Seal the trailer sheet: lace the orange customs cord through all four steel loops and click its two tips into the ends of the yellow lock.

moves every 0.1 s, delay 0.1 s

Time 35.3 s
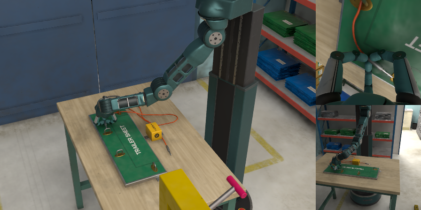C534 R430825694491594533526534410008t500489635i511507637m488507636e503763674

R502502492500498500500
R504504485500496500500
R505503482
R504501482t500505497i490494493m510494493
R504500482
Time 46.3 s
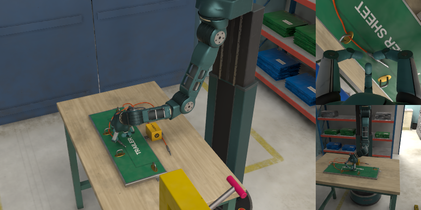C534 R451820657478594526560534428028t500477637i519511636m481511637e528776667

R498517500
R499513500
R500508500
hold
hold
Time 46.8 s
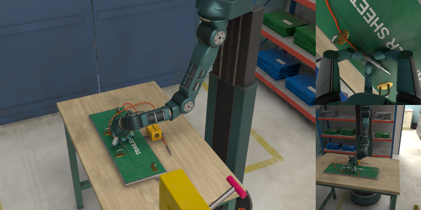C534 R450827657478594526561534429028t500477637i519511636m481511636e528776667

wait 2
Rt500506499i496498500m504498500
hold
Rt500506500i496498500m504498500
Rt500504500i496498500m504498500
Rt500503500i496498500m504498500
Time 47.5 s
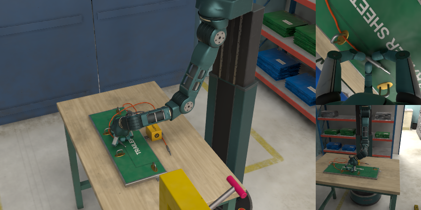C534 R450827657478594526561534429017t500484637i515509636m485508636e528776667

Rt500504500i496498500m504498500
Rt500504500i496498500m504497500
Rt500501499i498499499m502499499
Rt500503496i494496495m506496495
Rt500506494i490494491m510494491
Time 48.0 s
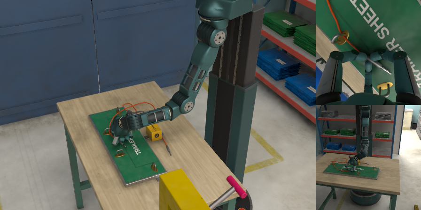C534 R450826657478594526561534429011t500486637i512507637m488507637e528776667

R499499499500501500500t500508494i488493490m512493490
R496495496500504500500t500507495
R492494493500508500500t500507496
R489497490500511500500i488493492
R488500490500512500500t500507496
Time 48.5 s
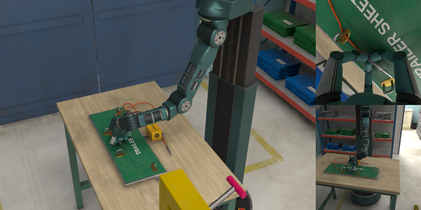C534 R448825655480594528555534424009t500488635i512507636m489507636e525774664

R489501490500511500500m512493492
R493501493500508500500
R497500497
hold
hold
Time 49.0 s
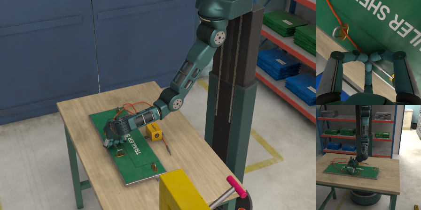C534 R444826651484594530544534417008t500489635i511507636m489507636e515766657

Rt500507495i487493491m513493491
hold
hold
R504501492500499500500
R508502485
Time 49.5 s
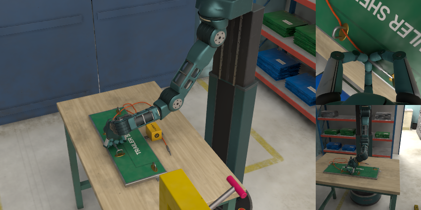C534 R445826651484594530544534417008t500489635i511507636m489507636e515766657

R509502482
R509501483
R508500484500499500500
R508500484
R508500484500500500500
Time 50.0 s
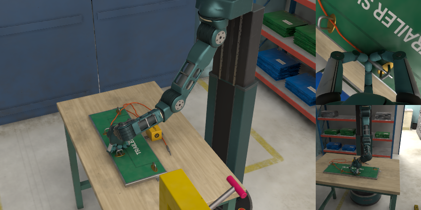C534 R449826642484594530546534418008t500489635i511507636m489507637e516765653

R507500486
R505500492
R502500497
hold
hold
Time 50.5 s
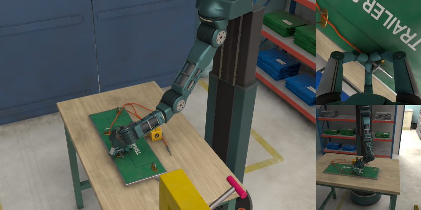C534 R452827638484594530546534418008t500489635i511507636m489507637e517763649

hold
R500499500t500504497i491495493m509495493
Rt500497500i499500498m501499498
Rt500492501i505503500m495503500
Rt500491501i506503500m494503500
R500498500t500494501i505503500m494503500
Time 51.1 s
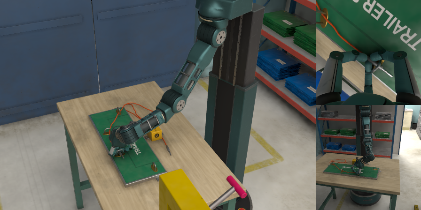C534 R452826638484594530546534418012t500486635i513507636m487507636e517763649

R499488500i502501500m497501500
R499478500500498500500
R501473498498492498500
R504474494497486495500m501500500
R505477492496482494500
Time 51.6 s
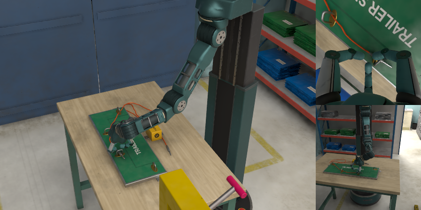C534 R452819637483594528550533420023t500480636i517510636m483510636e519766651

R505481491496482494500
R505484491496482494500
R505485490496482495500
R505485490496482495500
R504485490496482494500
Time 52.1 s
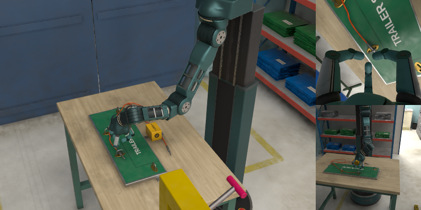C534 R455809632486598516576521439022t500480636i517510636m483510636e524770656

R505486490496482494500
R505487490496482494500
R504490490496482494500
R504493490496482495500
R504501491496483495500
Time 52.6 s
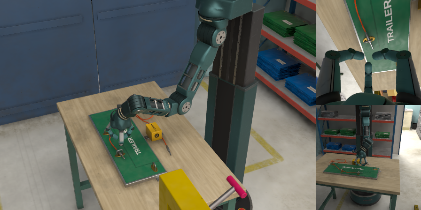C534 R457802626493600506594508467022t500480636i517510636m483510636e524771657

R504511492496484495500
R503527494498489496500
R502540497499495498500
R501540499
R500530500
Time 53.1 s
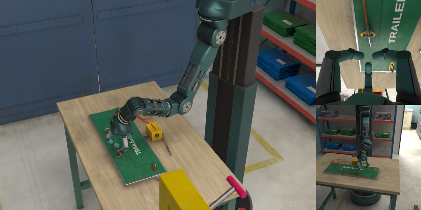C534 R459813623500600500599500489022t500480636i517510636m483510636e526774661

R500516500
R500505500
R500500500
hold
hold
R503508501500492500500
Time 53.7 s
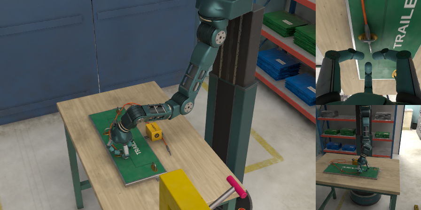C534 R459819623500600500599500489022t500480636i517510636m483510636e527774662

R506517502500486500500
R506520503500488500500
R503518501499493500500
R502512501
hold
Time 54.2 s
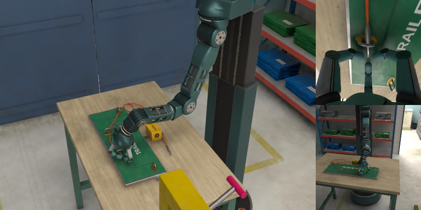C534 R461827623500600500600500505022t500480636i517510636m483510636e530777665

R500500500500500500500
hold
hold
Rt500505500i496498500m504498500
hold
Ri496498500m504498500
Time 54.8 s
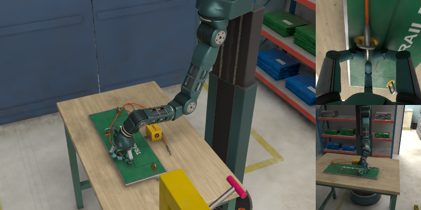C534 R461828624500600500600500505018t500483636i515509636m485509636e530777665

Rt500504500i496498500m504498500
Rt500504500i496498500m504498500
Rt500504500i496498500m504498500
Rt500504500i496498500m504498500
Rt500499500i501500500m504498500
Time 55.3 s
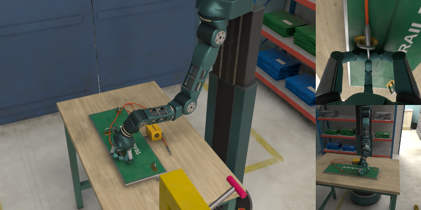C534 R461828624500600500600500505006t500489637i510506637m490506636e530777665

Ri501500500m504498500
Rt500501499i499499499m500500499
Rt500505498i494497497m503498497
Rt500508496i491495494m506496494
Rt500508495i489494492m509495493
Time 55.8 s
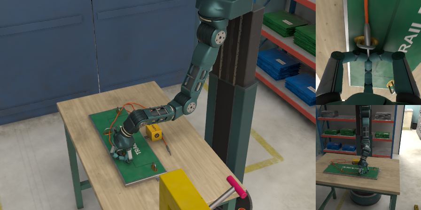C534 R461828623500600500600500505002t500490636i509505636m494504635e530777665

Rt500505497i493496495m505497496
R502499496
R505499490
R509498483i492496494
R513498478
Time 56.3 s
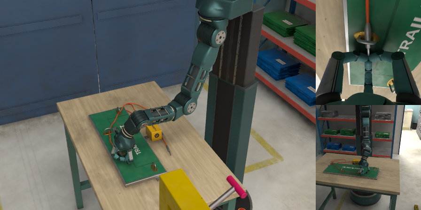C534 R463827620500600499600500505001t500490636i509505636m495503635e531776664

R518498476500498500500
R523499477500494500500
R526500480500491500500
R528501483500489500500
R527501485500489500500
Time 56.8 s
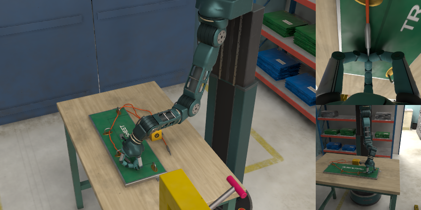C534 R474827609500600500599500515001t500490636i509505636m495503635e534777661

R523501487500491500500
R515500491500494499500
R507500496
hold
hold
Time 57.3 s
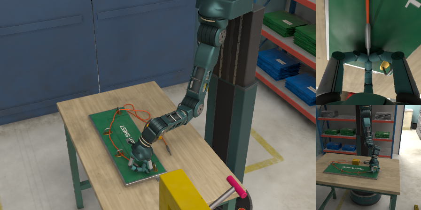C534 R483827605500600500597500526001t500490636i509505636m495503635e539778662

hold
R500499500t500502498i496498497m503499498
Rt500501500i499500500m501500500
Rt500499500i501500500m499501500
Rt500498500i502501500m498501500
Rt500497500m498501500
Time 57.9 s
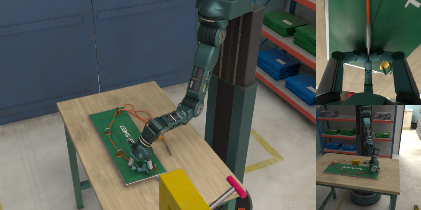C534 R482827605501600500597499526003t500489636i510506637m494504635e539778662

R499499500500500501500t500497500i503502500m497502500
R498494502500504502500t500492500i507504500m491505501
R497489504501509503500t500491500i508505500m489506501
R495491505501513505500
R494494506502517506500m495503501
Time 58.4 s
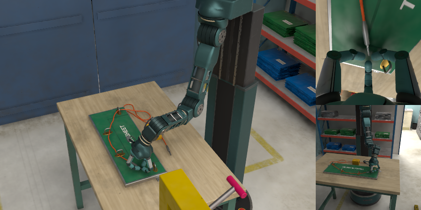C534 R481824606497600501598503518022t500480636i517510636m485509636e539778661

R494497507502518506500
R493497507502518507500
R493497507502519507500
R493497507502519506500
R493497507502518506500
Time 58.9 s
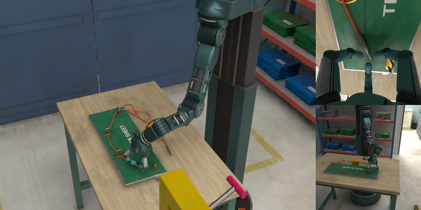C534 R477822610486599506598515484027t500478636i519511637m482511636e538777657

R493497507502518507500
R493497507502518507500
R493497507502518506500
R493497507502519506500
R493498507502519506500
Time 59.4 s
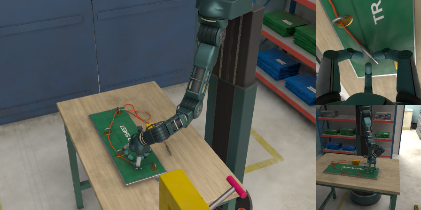C534 R473821614478596515585526454027t500478636i519511637m481511636e536773652

R494498506502517506500
R494497505502515505500
R496498503501509503500
hold
R500500501
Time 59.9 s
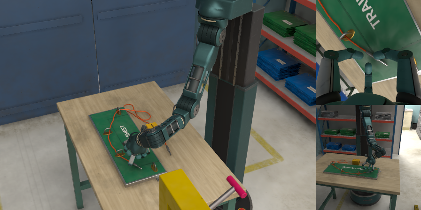C534 R471820616475594523569534436027t500478636i519511637m481511636e533770647

hold
hold
hold
R498508500500498500500
R496515501500496500500
